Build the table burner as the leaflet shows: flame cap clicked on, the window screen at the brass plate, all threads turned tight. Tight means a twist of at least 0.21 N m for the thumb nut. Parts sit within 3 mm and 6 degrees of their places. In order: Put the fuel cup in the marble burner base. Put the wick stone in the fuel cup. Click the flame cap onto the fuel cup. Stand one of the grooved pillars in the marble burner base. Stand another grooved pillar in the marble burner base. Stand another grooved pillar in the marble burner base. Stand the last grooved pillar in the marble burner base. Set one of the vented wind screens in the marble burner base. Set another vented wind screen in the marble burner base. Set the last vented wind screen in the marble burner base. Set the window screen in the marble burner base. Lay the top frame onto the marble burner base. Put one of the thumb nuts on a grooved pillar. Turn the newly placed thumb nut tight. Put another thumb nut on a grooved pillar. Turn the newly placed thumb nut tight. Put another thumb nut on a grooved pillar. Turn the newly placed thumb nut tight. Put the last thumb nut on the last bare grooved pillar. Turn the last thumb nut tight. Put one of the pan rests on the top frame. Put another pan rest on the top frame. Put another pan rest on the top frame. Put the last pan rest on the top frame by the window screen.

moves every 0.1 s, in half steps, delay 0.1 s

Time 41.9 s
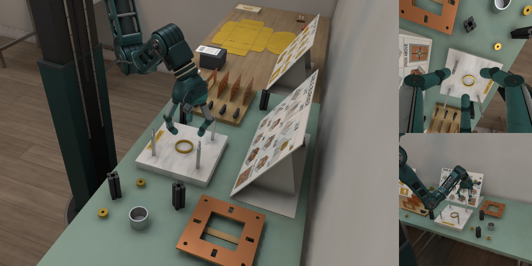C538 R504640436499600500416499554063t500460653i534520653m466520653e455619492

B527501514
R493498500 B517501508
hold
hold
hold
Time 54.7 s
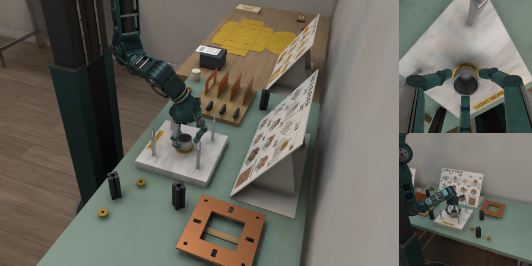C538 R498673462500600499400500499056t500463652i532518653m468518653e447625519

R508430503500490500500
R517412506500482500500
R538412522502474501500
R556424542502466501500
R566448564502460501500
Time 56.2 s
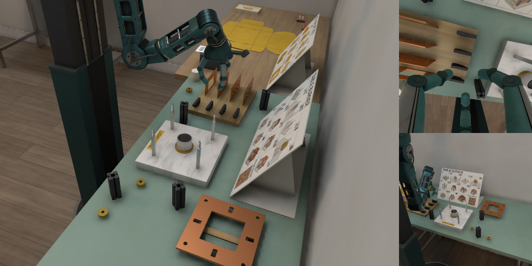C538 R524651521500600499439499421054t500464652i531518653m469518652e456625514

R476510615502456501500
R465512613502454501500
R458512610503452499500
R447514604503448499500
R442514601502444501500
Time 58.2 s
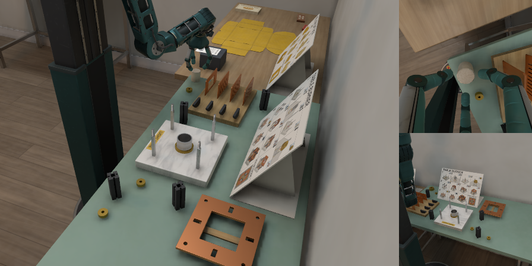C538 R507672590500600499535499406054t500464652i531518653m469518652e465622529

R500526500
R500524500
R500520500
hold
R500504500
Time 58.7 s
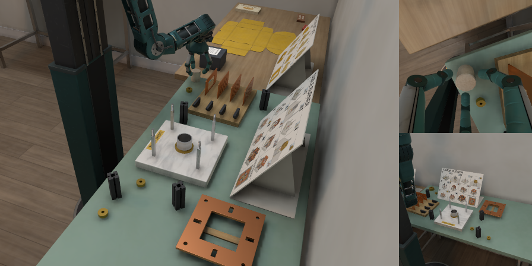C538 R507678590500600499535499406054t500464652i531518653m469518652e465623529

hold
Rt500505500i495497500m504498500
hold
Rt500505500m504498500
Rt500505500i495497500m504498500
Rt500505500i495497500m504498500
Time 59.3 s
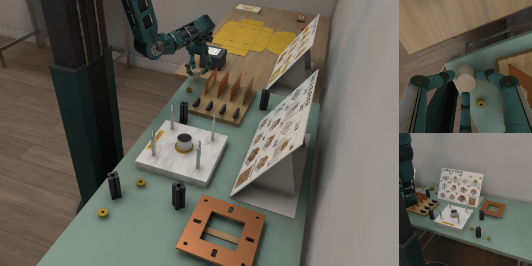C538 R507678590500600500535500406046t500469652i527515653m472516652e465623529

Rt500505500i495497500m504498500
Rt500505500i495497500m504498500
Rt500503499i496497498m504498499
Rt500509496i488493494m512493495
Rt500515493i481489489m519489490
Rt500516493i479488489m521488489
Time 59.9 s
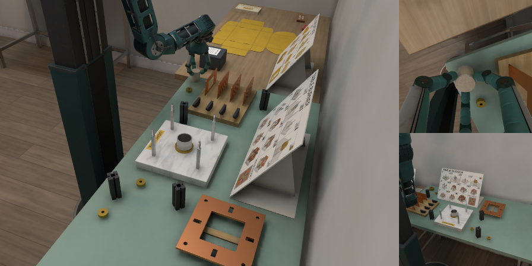C538 R507678590500600500535500406037t500474653i522513653m476514653e465623529

hold
R500486500
R500460500
R500446500t500511496i486492494m513492494
R500448500
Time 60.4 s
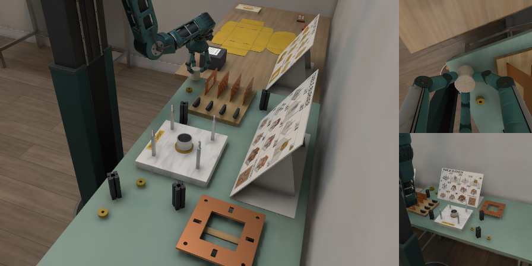C538 R507674590500600500535500406035t500474652i522512652m477513652e465623529

R500464500
hold
hold
R500500500
hold
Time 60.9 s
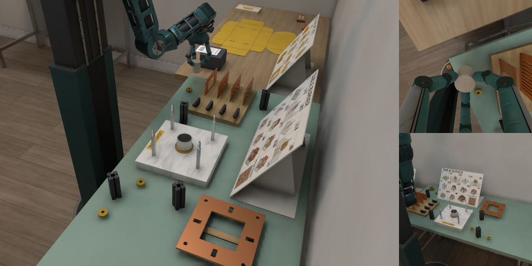C538 R507667590500600500535500406035t500474652i522513652m477513652e465622530

R499486494500502500500
R500460486500508500500
R498444461500516500500
R493442428500524500500
R493452401500534500500t500513495i484491493m515491493
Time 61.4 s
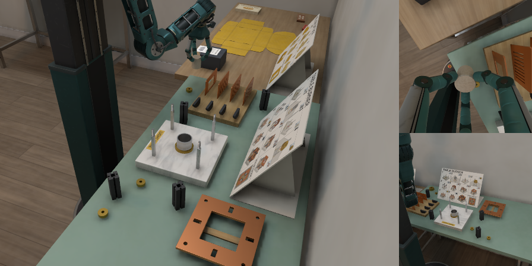C538 R507658584500600500527500404035t500474652i522513652m477513652e465623528

R497464387500540500500t500514494i482489491m517489492
R516476387500548500500t500516493i480488490m519488491
R543480397500556500500
R558482402497558501500
R559484400497556501500
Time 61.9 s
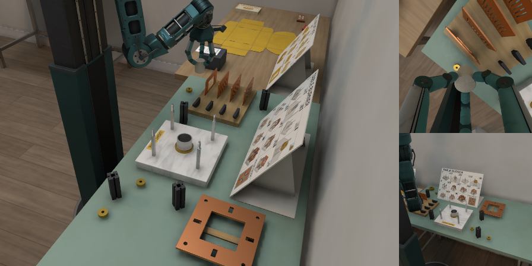C538 R511650558501600501489501401035t500475652i522512652m477513652e455625518

R550486392497554501500
R540486386498550499500
R530486384498546499500
R522486382498544499500
R513488381498544499500
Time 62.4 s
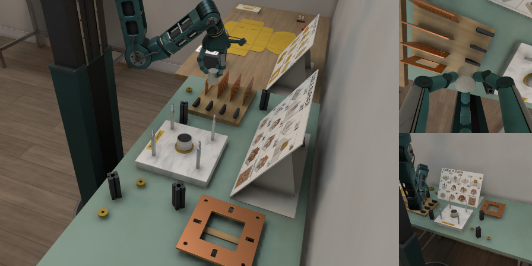C538 R523646526500600501441501419035t500475652i522512652m477513652e457625515

R503488382497542501500
R491488382497542501500
R481488382497540501500
R470488385498540499500
R462488387498540499500
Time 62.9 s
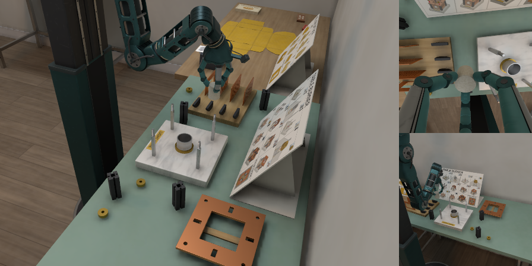C538 R522642495501600501415501447035t500475652i522512652m477513652e459624511

R452490392497540501500
R444494397499540502500
R433508407499540502500
R426528419499540502500
R433552442497536501500
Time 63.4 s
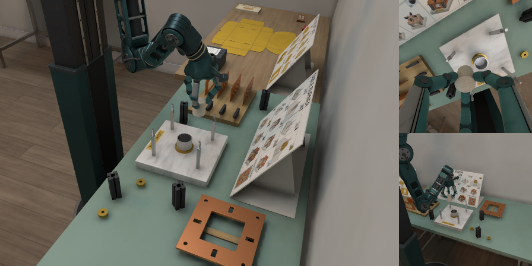C538 R507642468502600501402502482035t500475652i522512652m477513652e457624506

R455572467497528501500
R477572488499516502500
R492556497499508502500
R498534499
R501514498
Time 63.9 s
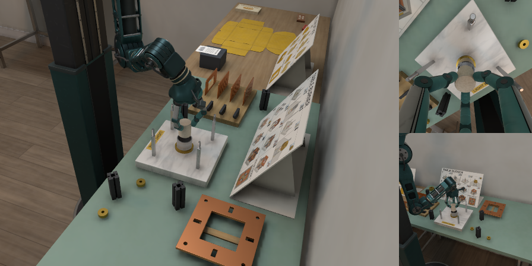C538 R498657462501600501400501500035t500475652i522512652m477513652e450625514

Rt500511496i487492494m513491494
Ri487492494m513491494
Ri487492494m513491494
R500502500i487491494m513491494
R500506500
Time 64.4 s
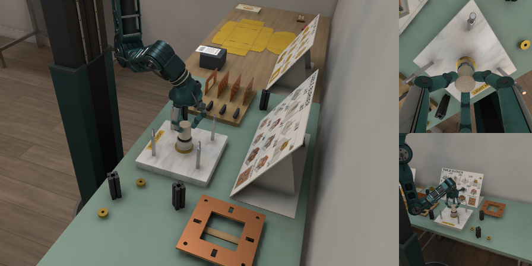C538 R498658462501600500400501500035t500474652i522513652m477513652e450625515

R500508500
R500508500
R500510500
R500512500
R500510500i487491494m513491494
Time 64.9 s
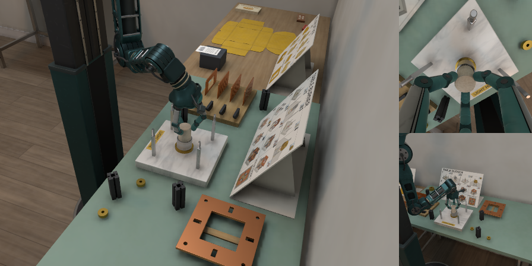C538 R498661462501600500400501500035t500474652i522513652m477513652e449625516

R500506500i487491494m513491494
Ri487491494m513491494
Ri487491494m513491494
Ri487491494m513491494
R500500500i487491494m513491494
R500504500i487491494m513491494
R500510500i487491494m513491494
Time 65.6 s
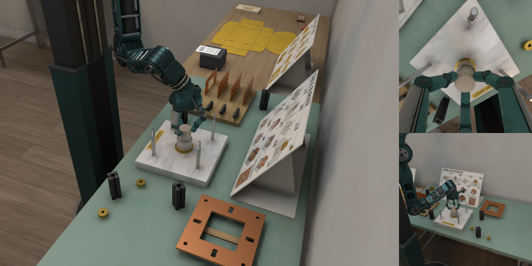C538 R498662462501600500400501500035t500474652i522513652m477513652e449625516

R500516500i487491494m513491494
R500520500i487491494m513491494
R500522500i487491494m513491494
R500520500i487491494m513491494
R500516500i487491494m513491494
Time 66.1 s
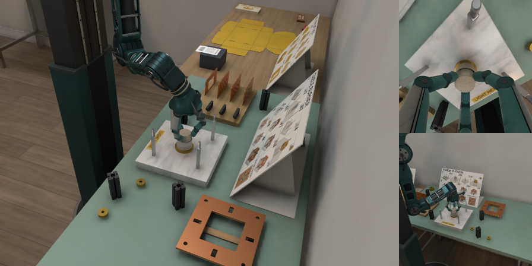C538 R498667462501600500400501500035t500474652i522513652m477513652e448625517

R500512500i487491494m513491494
Ri487491494m513491494
Ri487491494m512491494
Rt500513494i485490492m514490493
Rt500515493i483489491m516489492
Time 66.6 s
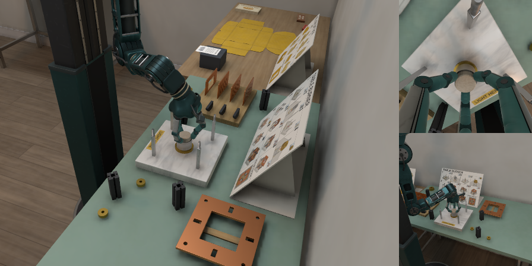C538 R498669462501600500400501500035t500474652i522513652m477513652e448625518

R500504500t500511496i487491494m512491495
Rt500503499i496497499m504497499
Rt500499500i501500500m499500500
Rt500498500i501501500m499501500
Rt500498500i502501500m498501501
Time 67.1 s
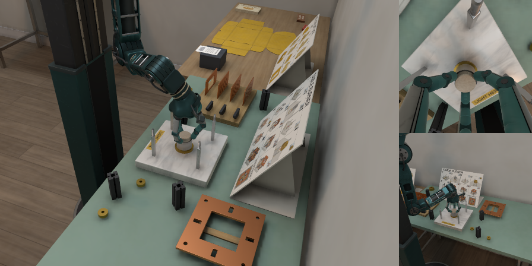C538 R498669462501600500400501500038t500473652i523513653m476514651e448625518

Rt500498500m497502501
Rt500496500i503502500m495503501
Rt500497500m494503501
Rm494504501
Ri502501500
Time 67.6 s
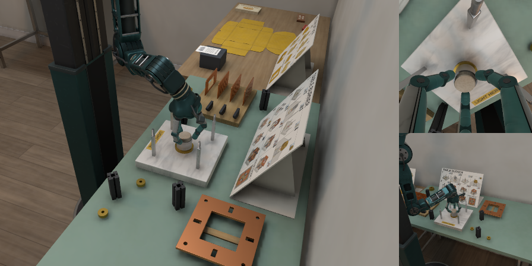C538 R498669462501600500400501500046t500468652i526515653m472516652e448625518

R500494500t500497500i504502500
R501474498500498500500t500492500i508505500m494503501
R507450500500496500500t500492500m495503501
R522428507500490500500
R539416517500482500500
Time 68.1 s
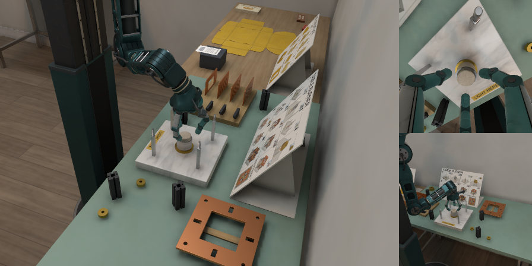C538 R499662462501600500400501497061t500461652i534520653m466520653e449625516

R551418539500474500500
R558430562502468501500
R559442579502464501500
R559452586500462500500
R563460588500458500500
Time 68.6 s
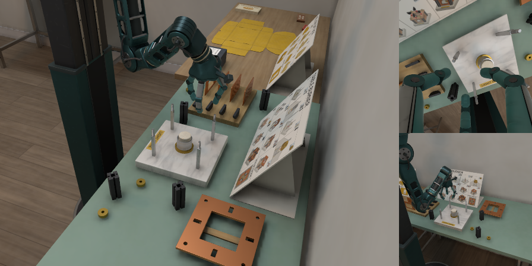C538 R513643476501600500404500470064t500460652i535520653m465520653e456624508

R567464586503456499500
R570466584503456495500
R574468581503456492500
R574468581504456490500
R574468581504458490500
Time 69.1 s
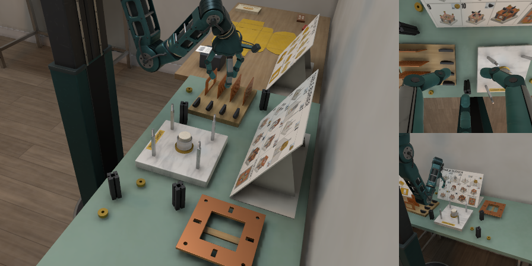C538 R532633499504600500424503435064t500460652i535520653m465520653e470622506

R573468583504458490500
R574466581503458492500
R574466581503460495500
R574468581502462497500
R575468580501466498500
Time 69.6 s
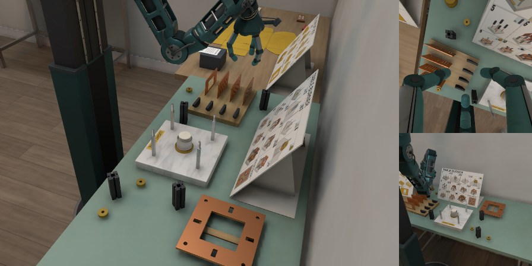C538 R551624521509600504454508412064t500460652i535520653m465520653e489615509

R574468579499468502500
R565476573497470505500
R557486564493474507500
R539504543493482507500
R521516523494488506500
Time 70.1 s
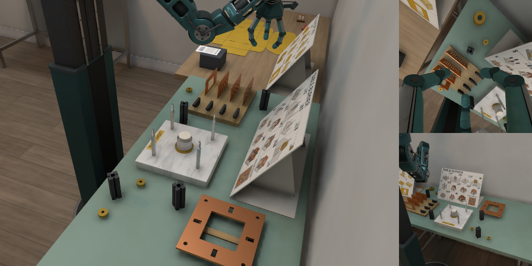C538 R568619540502600502479502402064t500460652i535520653m465520653e509601518

R507514507498494503500
hold
R499500497500500500500
hold
hold
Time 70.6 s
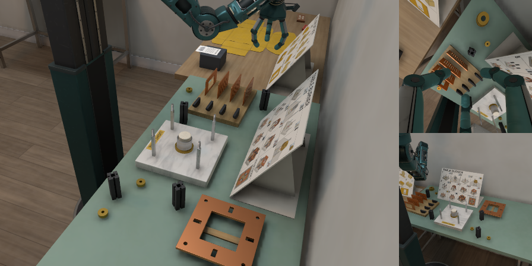C538 R570621542500600500483500401064t500460652i535520653m465520653e511598520

B502500500
B511500500
B526500500
B540500500
B547500500
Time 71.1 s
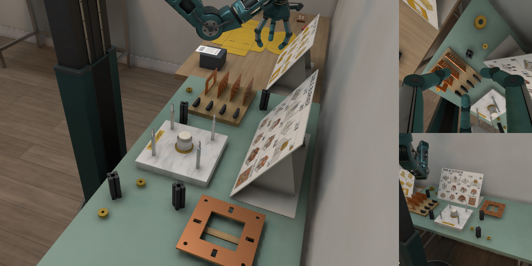C538 R575620540501600500483500401064t500460652i535520653m465520653e516598519

B547500499
B539500499
B524500500
hold
hold
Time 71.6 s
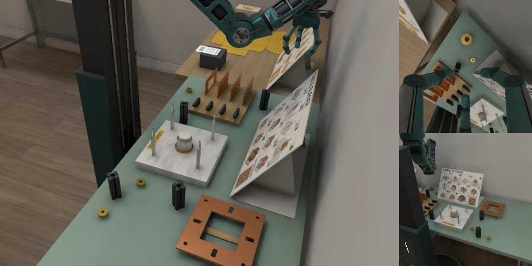C538 R597622532499600500483500401064t500460652i535520653m465520653e536598511

R488494504
hold
hold
hold
hold
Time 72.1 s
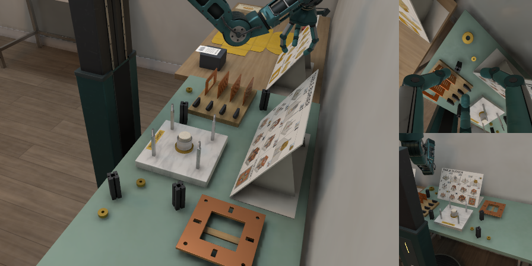C538 R595621533500600500483500401064t500460652i535520653m465520653e536598512

hold
hold
hold
R503504499
R504514498e500512500
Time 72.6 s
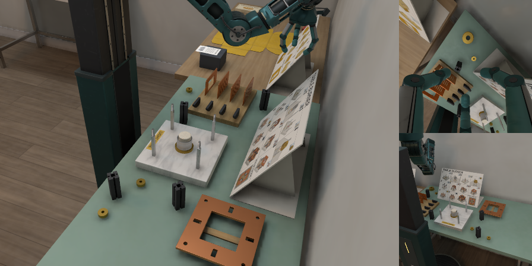C538 R594621533500600500483500401064t500460652i535520653m465520653e536598511

R501524498e500524500
R497536501e500536500
R497544501e497542501
R500550500e497544501
R503546499e500542500
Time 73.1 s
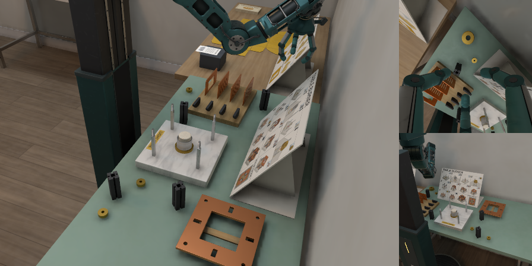C538 R594630533500600500483500401064t500460652i535520653m465520653e535606511

R500544500e500544500
R500542500e500544500
R497542501e500542500
R500540500e500540500
R500540500e500540500
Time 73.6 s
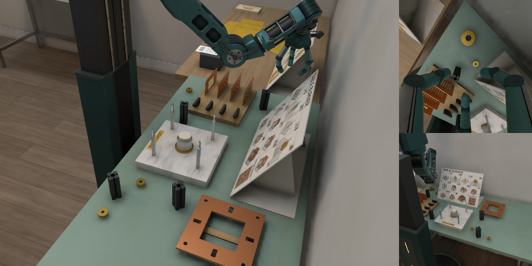C538 R594642533500600500483500401064t500460652i535520653m465520653e535617511

R500540500e500540500
R500538500e500540500
R500540500e500540500
R500540500e500540500
R500538500e500540500
